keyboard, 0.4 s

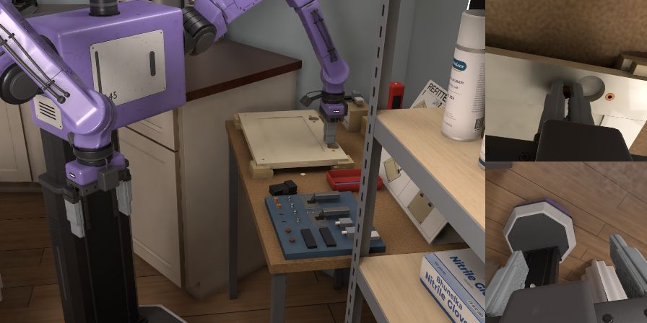R -258 568 916, 0 100 0, -67 0 -74, 94. L 270 711 1613, 0 100 0, 14 0 -99, 9. Base. Camera 1548, 0 44 90, 100 -1 0

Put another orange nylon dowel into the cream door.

L> f2 x3
